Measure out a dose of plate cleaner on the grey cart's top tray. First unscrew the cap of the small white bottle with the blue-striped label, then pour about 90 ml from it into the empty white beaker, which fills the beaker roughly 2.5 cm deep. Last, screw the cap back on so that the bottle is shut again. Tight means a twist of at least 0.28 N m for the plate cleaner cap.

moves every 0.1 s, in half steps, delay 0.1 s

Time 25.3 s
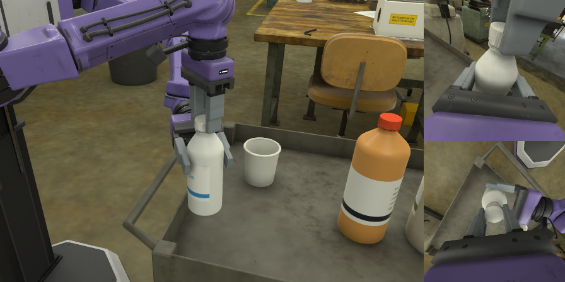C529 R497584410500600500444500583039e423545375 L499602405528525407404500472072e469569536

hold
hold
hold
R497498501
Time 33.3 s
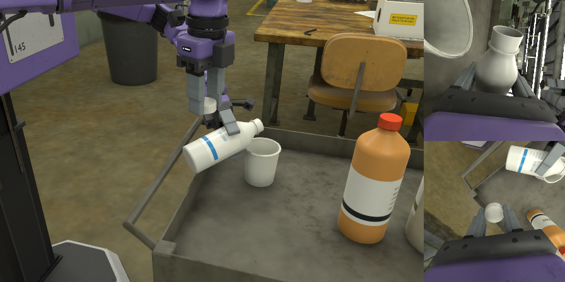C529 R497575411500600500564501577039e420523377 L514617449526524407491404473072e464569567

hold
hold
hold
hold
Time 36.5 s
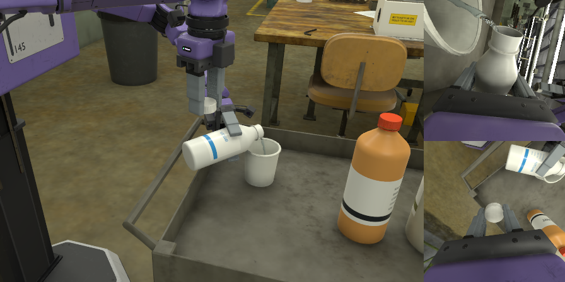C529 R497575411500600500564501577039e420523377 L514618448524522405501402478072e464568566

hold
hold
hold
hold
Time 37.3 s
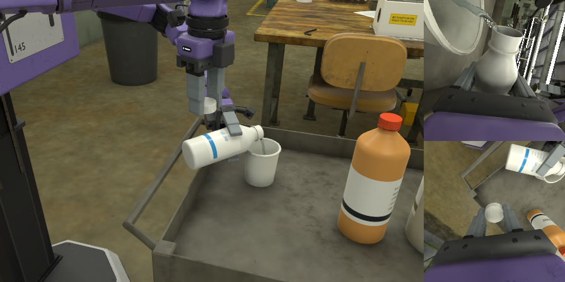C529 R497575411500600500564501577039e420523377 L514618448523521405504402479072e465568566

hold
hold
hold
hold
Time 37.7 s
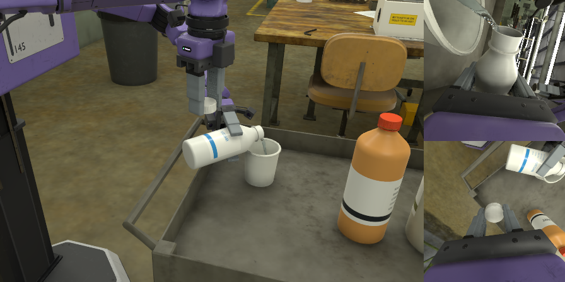C529 R497575411500600500564501577039e420523377 L514618449523521405504402479072e465568566

hold
hold
L497498501
hold
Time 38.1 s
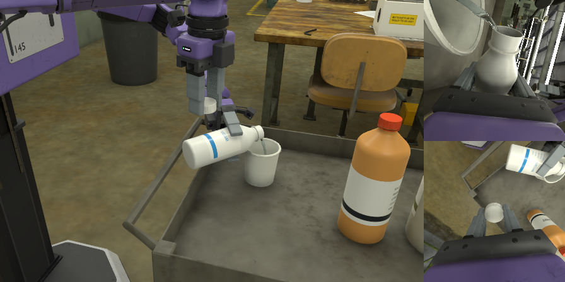C529 R497575411500600500564501577039e420523377 L514618449523521405504402479072e465568566

hold
hold
hold
hold
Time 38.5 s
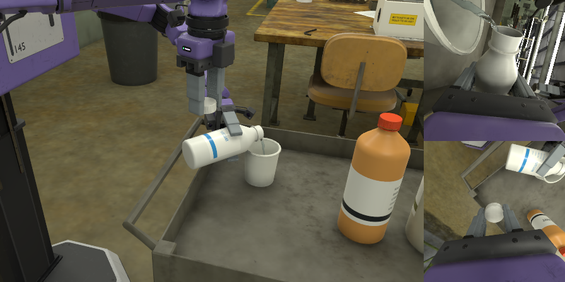C529 R497575411500600500564501577039e420523377 L514618449523521405504402479072e465568566

hold
hold
hold
hold
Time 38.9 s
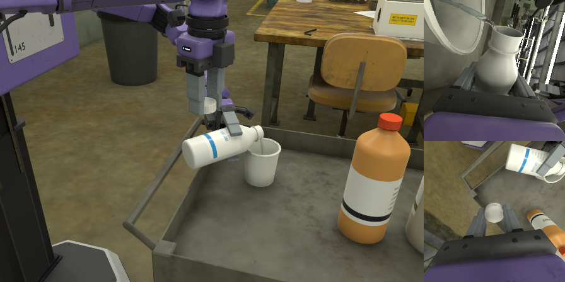C529 R497575411500600500564501577039e420523377 L514618449523521405504402479072e464568566

hold
hold
hold
L500498500500500500500
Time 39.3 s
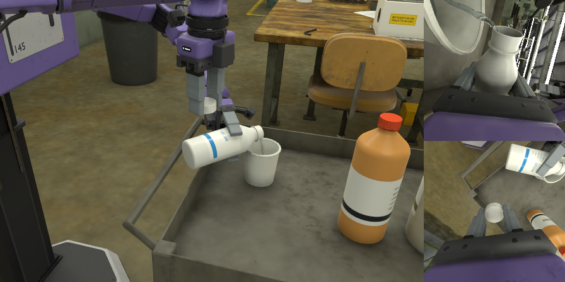C529 R497575411500600500564501577039e420523377 L514618449523521405504402479072e464568566

L500496500506500490500
L500492500512500479500
L500484500516500468500
L499476502519500463500
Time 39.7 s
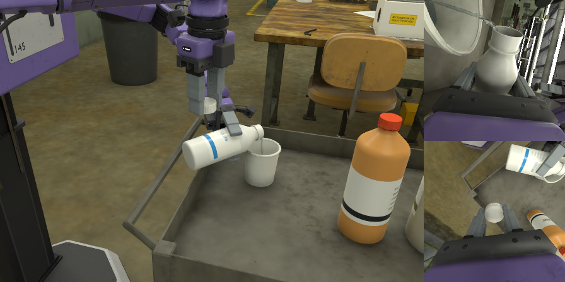C529 R497575411500600500564501577039e420523377 L514618449524523406500403477072e464568566

L501466503521500459500
L502456501521502459500
L497450489519504458500
L491448476518506457500
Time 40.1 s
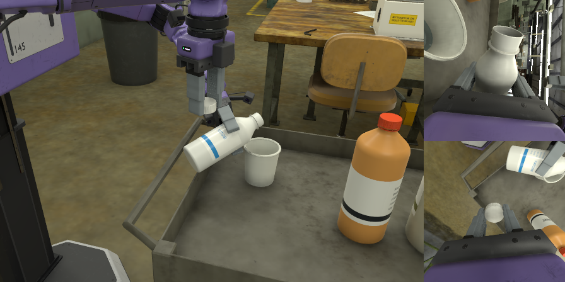C529 R497575411500600500564501577039e420523377 L514613449530528409479409465072e463568569

L481450461515508458500
L474450448515510458500
L467456437513512457500
L461462427513516457500
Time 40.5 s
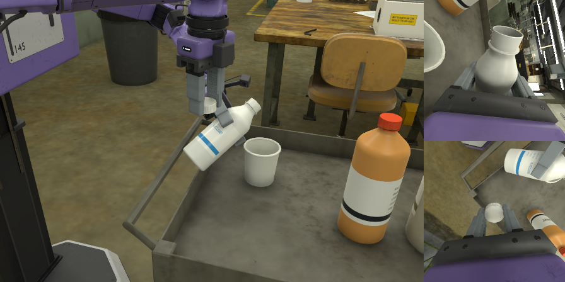C529 R497575411500600500564501577039e420523377 L513606444533529410456421458072e464567568

L460474422510518458500
L457482418510520458500
L458492416510520459500
L457498415510520459500e515504430
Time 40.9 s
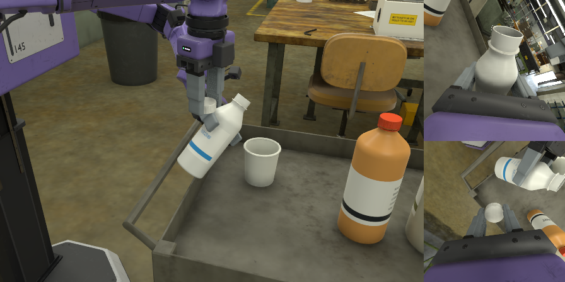C529 R497575411500600500564501577039e420523377 L506601430531527409432440458072e467569558

L461500415510520459500e514500427
L463500419510520458500
L468504424510518458500
L474502429510518458500
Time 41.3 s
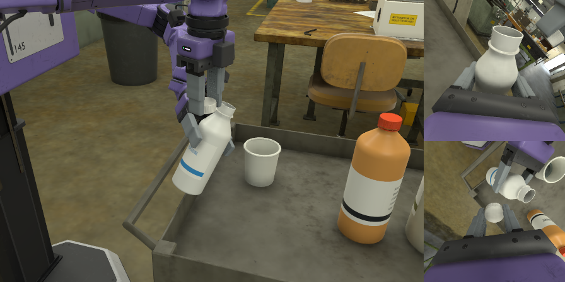C529 R497575411500600500564501577039e420522377 L500601416527526407416460464072e469570547

L482504439513516457500
L491504451513514457500
L501504466512510459500
L508504482510506462500
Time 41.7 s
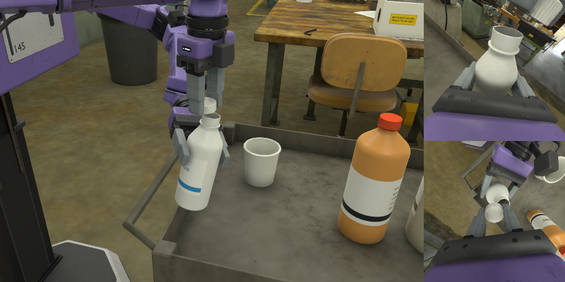C529 R497575411500600500564501577039e420522377 L497602407526525407407481469072e469569539

L508502493508502474500
hold
hold
L500498500
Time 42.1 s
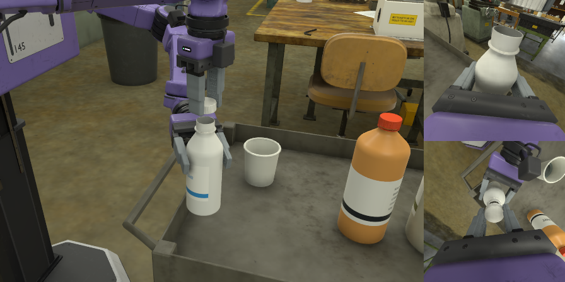C529 R497575411500600500564501577039e420522377 L498602405528526407404499471072e469568536

hold
hold
hold
hold
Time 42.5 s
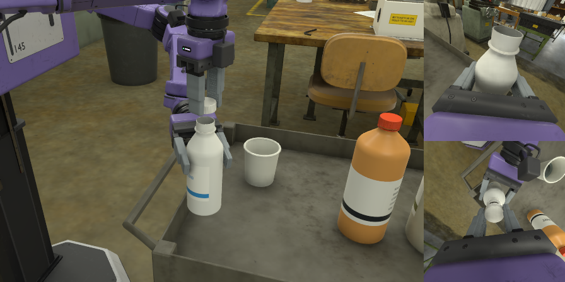C529 R497575411500600500564500577039e420522377 L498602405528526407404499471072e469568536

hold
R501508498
R501516498
R501522498
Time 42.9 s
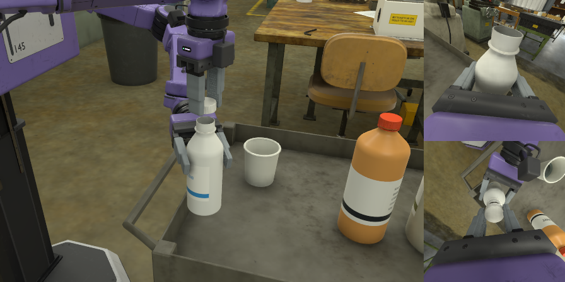C529 R497575411500600500564500577039e420523376 L498602405528526407404499471072e469568536

R499522497
R498516499
hold
hold
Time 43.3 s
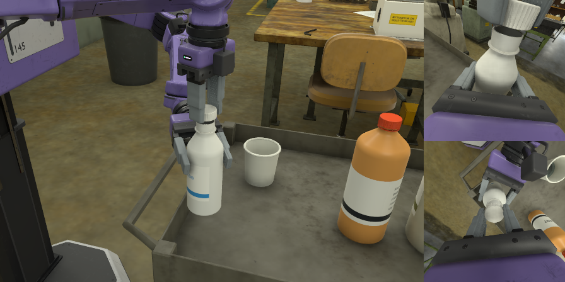C529 R497579410499600500564501577039e420524376 L498602405528526407404499471072e469568536

hold
R499500502
R499502502
R499506502
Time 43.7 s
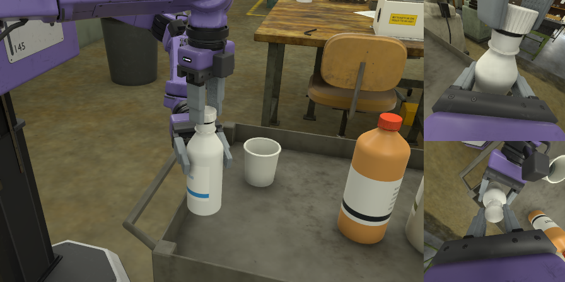C529 R497579410500600500564500577039e420524376 L498602405528526407404499471072e469568536

R499512502
R500516500
R500520500
hold
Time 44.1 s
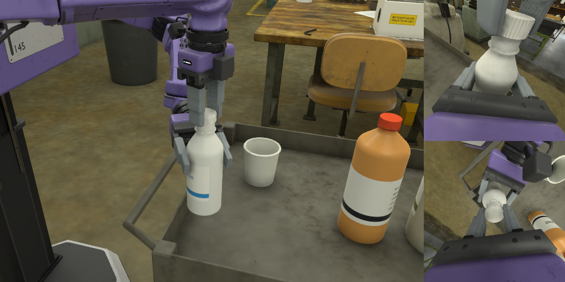C529 R497581410500600500564501577039e421525376 L498602405528526407404499471072e469568536

hold
R499502502
hold
hold
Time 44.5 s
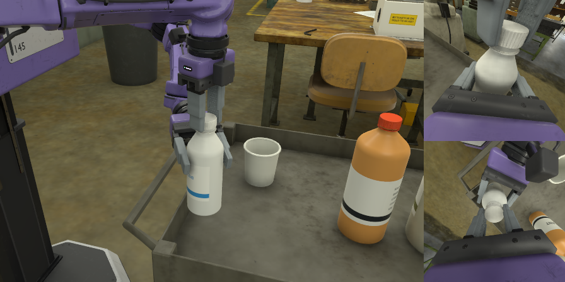C529 R497583410500600500564500577039e421526376 L498602405528526407404499471072e469568536

R499500502500522500500
R499500502500548500500
R500500500500586500500
R499500502500616500500
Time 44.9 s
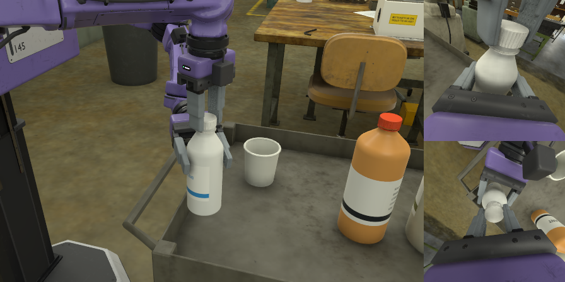C529 R497583410500600500571501570039e421526376 L498602405528525407404499471072e469568536

R499500502500636500500
R499500502500644500500e500518496
R499500502500648500500
R499500502500648500500
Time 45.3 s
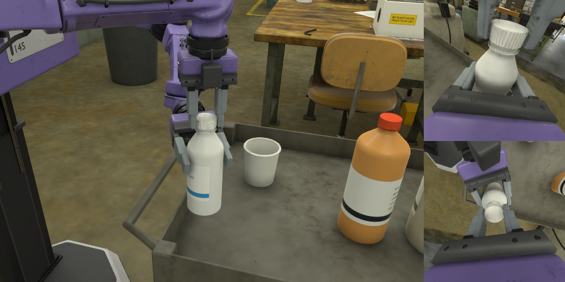C529 R497583410499600500600501500039e421529375 L498602405527526407404498471072e469568536

R499500502500648500500
R499500502500648500500
R499500502500648500500
R499500502500648500500e504520498
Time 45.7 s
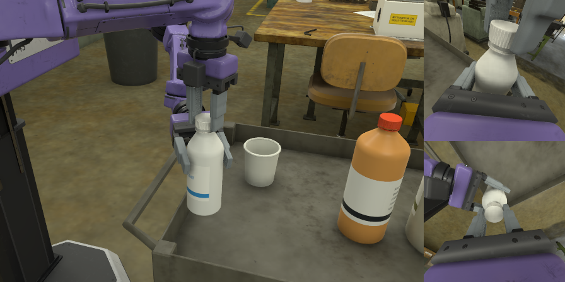C529 R497583410500600500575500434039e421530375 L498602405527526407404498471072e470568536

R500500500500648500500
R500500500500648500500
R500500500500648500500
R500500500500650500500
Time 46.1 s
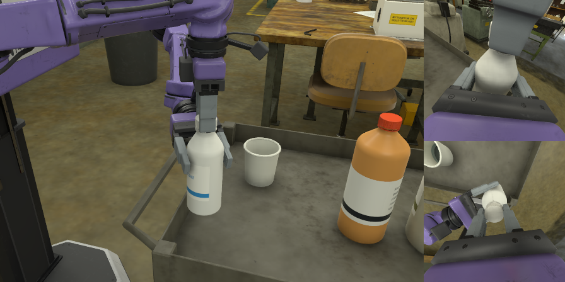C529 R497583410500600500503500400039e421533374 L498602405527526407404498471072e470568536

R500500500501650498500
R500500500501650498500e502528497
R500498500501648498500
R500500500500648500500
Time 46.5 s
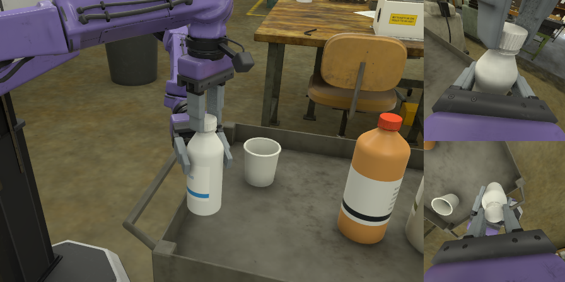C529 R497583410500600500428500430039e421536374 L498602405527526407404499471072e470567536

R500500500500648500500
R500500500500648500500
R500500500501648498500
R500500500501644498500
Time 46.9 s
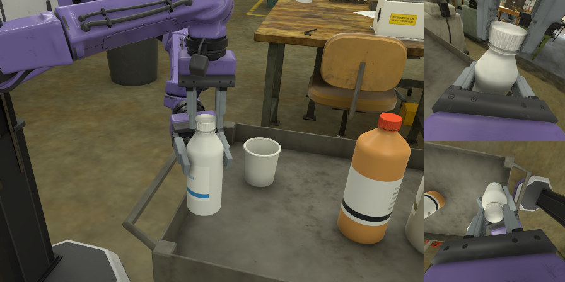C529 R497583410500600499400500505039e422540374 L498602405527526407404499471072e469567536

R500500500501618498500
R500498500500588500500
R500498500500554500500
hold
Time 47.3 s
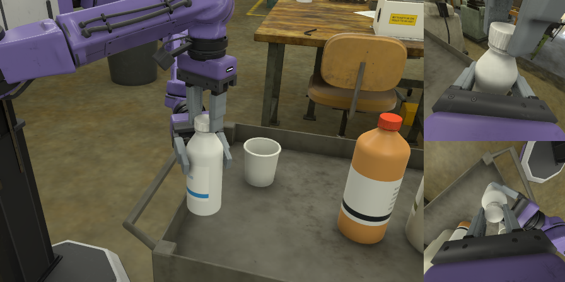C529 R497583410500600499425500566039e422543374 L498602405526526407404499473072e469567536

hold
hold
hold
R500498500501510498524
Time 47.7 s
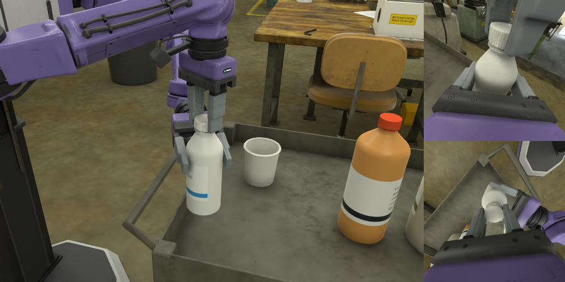C529 R497583410500600500431500572039e423543374 L498602405524526406403499475072e469567536

hold
hold
R499500502
hold
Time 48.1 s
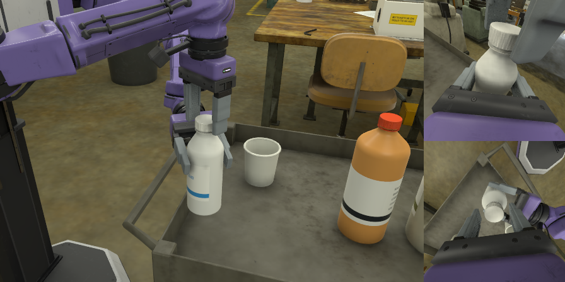C529 R497583410500600500433500575063e422544374 L498602405528526407404499471072e469568536

hold
R499484502
R499466502
R499446502
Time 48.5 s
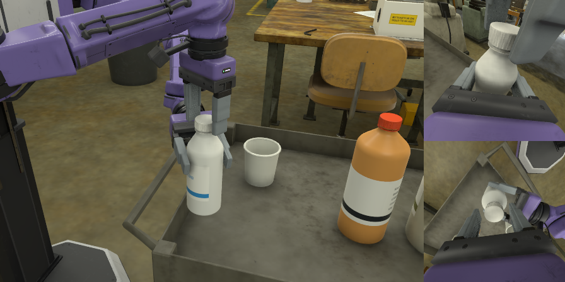C529 R497583410500600500434500575063e422544374 L498602405528526407404499471072e469568536

R499436502 L500498504
R497438501 L507502520
R497446501 L516508541501500498500
R497466501 L525524561
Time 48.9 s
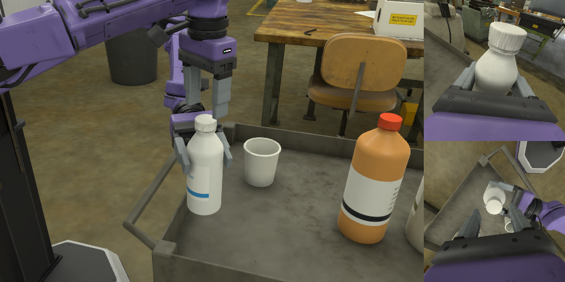C529 R497574410500600500434500575063e423538375 L498602405528526407404499471072e469568537

R499482502 L527542569
L523566560
L516582541
L509580524
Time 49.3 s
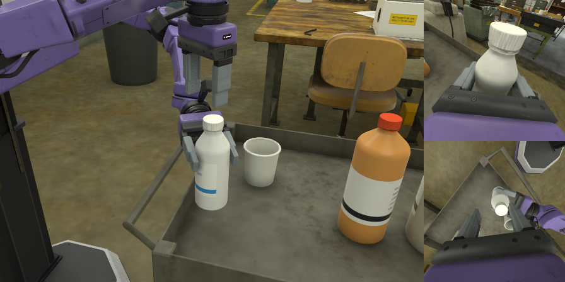C529 R497570411500600500434500575063e423536375 L503610416528526408404500471072e466575545

L504568514
L501552510
L500540507
L500526504
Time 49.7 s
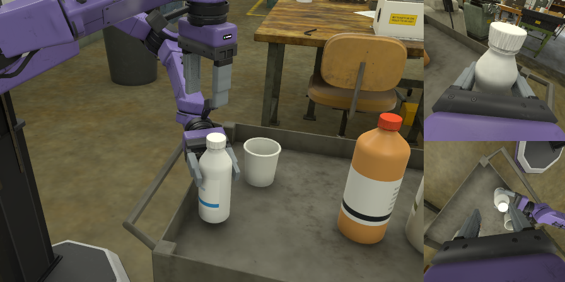C529 R497570410500600500434500575063e423536375 L504620418528526407404500471072e463582545

hold
L499504502
hold
hold
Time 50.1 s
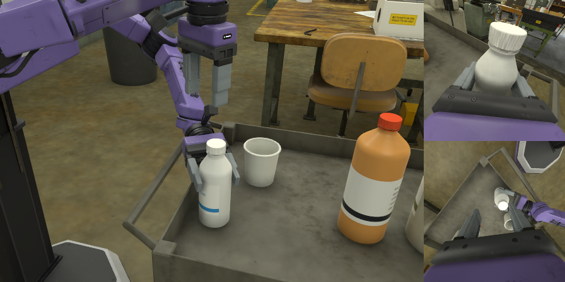C529 R497570411500600500434500575063e423536375 L504623419528525407404500471072e461584545

hold
hold
L500504500502502501522
hold
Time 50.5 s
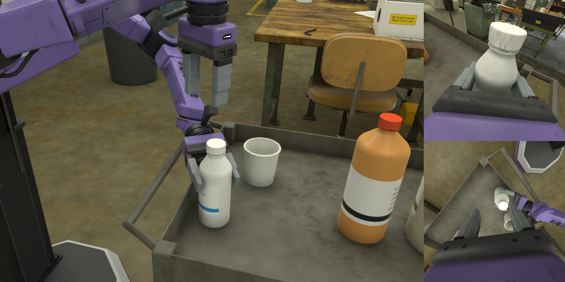C529 R497570410500600500434500575063e423536375 L504623419528525407404500471072e461584545

hold
L500500500500500500500
L497498505
L492490523
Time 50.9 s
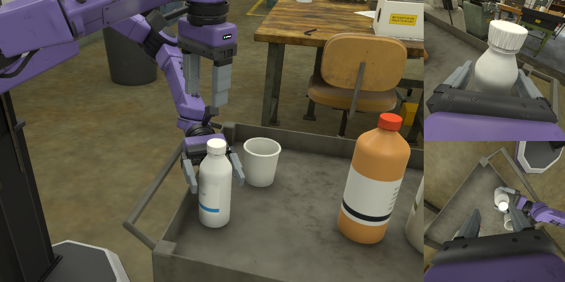C529 R497570410500600500434500575063e423536375 L504624419527526407404500472094e461584545

L485480547
L479466578
L471450599
L470432605
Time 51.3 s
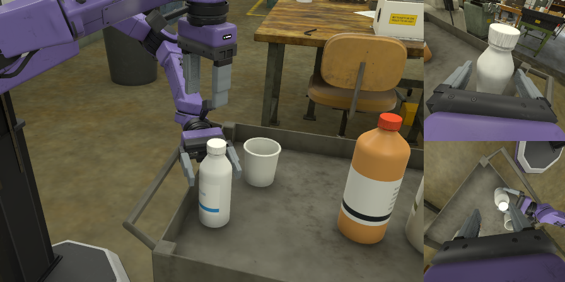C529 R497570410500600500434500575063e423536375 L502620426528526407404500471094e461581556

L470420600
L474424582
L479436561
L486460536
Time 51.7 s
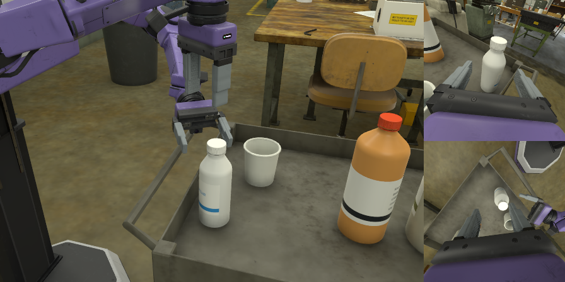C529 R497570411500600500434500575063e423536375 L497609442528526408404500471094e460571572

R500500500
hold
hold
hold
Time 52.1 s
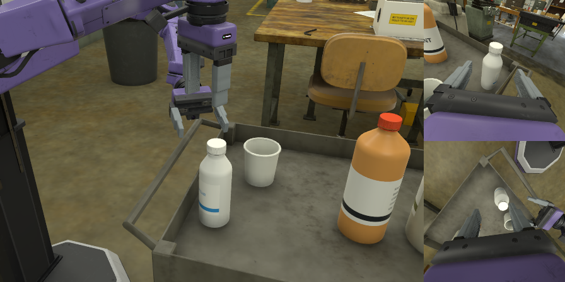C529 R497570410500600500434500575063e423536375 L496605445527526407404500472094e460568574

hold
hold
L502500501
hold
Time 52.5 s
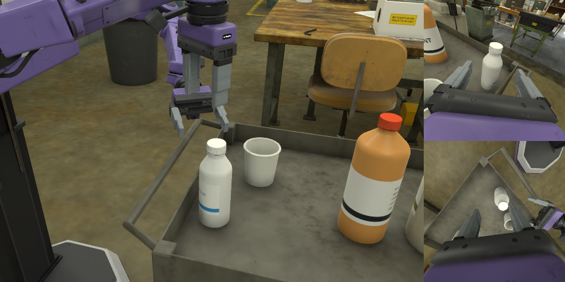C529 R497570411500600500434500575063e423536375 L496605445527526407404500472094e460568574

L502500501
hold
hold
hold
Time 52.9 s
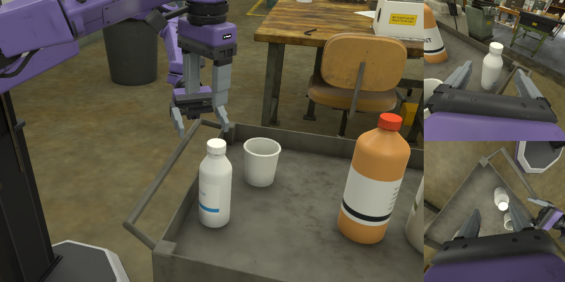C529 R497570411500600500434500575063e423536375 L496605445527526407404500472094e460568574

hold
hold
hold
hold
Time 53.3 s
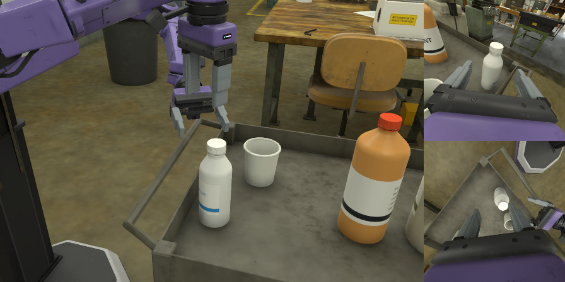C529 R497570411500600500434500575063e423536375 L496605445527526407404500472094e460568574

hold
hold
hold
hold
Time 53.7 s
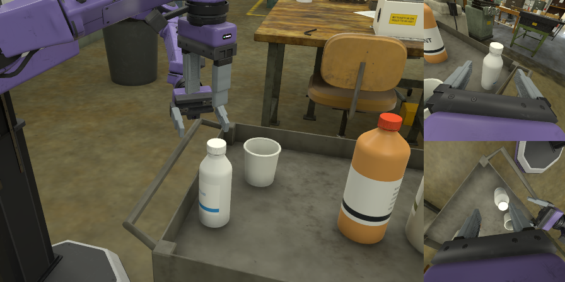C529 R497570411500600500434500575063e423536375 L496605445527526407404500472094e460568574

hold
hold
hold
hold
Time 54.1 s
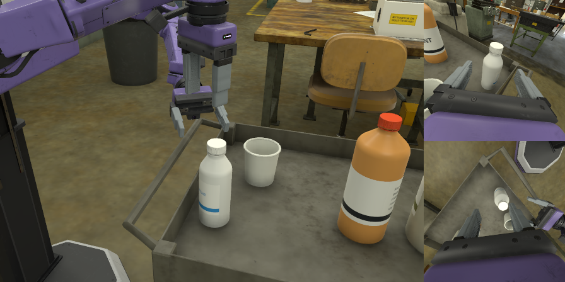C529 R497570411500600500434500575063e423536375 L496605445527526407404500472094e460568574

done
